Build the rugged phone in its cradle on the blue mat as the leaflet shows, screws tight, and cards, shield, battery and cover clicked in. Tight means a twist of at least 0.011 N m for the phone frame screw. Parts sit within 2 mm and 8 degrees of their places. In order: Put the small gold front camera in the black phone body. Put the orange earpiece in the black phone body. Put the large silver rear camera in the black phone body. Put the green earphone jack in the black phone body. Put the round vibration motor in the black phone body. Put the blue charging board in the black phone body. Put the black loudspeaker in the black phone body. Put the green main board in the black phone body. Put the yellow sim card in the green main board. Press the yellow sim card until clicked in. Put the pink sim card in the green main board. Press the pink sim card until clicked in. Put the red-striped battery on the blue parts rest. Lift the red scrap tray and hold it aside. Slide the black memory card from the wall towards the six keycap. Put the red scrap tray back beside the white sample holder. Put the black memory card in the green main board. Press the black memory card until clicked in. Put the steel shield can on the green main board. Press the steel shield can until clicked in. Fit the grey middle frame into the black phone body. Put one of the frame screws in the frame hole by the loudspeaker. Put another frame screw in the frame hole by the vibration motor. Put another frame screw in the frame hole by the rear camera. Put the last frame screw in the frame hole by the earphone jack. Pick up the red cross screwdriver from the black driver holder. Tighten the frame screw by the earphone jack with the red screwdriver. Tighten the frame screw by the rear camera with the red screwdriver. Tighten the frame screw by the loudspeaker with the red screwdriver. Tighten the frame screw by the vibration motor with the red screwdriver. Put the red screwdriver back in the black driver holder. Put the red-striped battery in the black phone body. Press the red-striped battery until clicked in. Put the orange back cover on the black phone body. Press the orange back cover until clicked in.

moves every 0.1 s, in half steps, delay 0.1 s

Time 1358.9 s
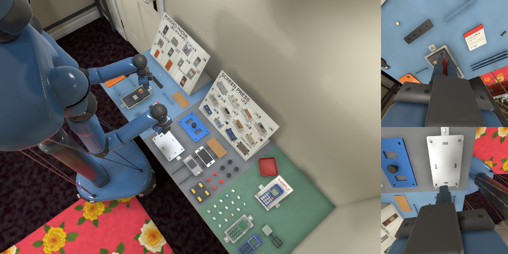C567 R466826384500600499431500427000e391788346 L437834460500600499496499400013e354787440

L466500475500396500500
L453502466500392500500
L444504458500392500500
L437502453500392500500
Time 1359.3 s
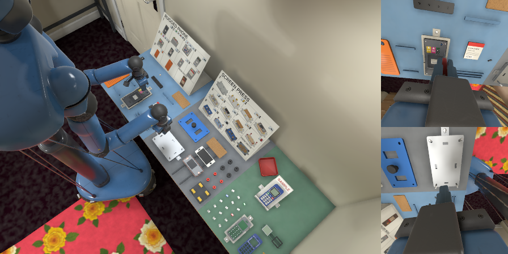C567 R466826384500600499431499427000e391788346 L430833455500600499565499424013e347788438

L436502452500392500500
L439504454499394502500
L445504456499394502500
L450502459500392500500
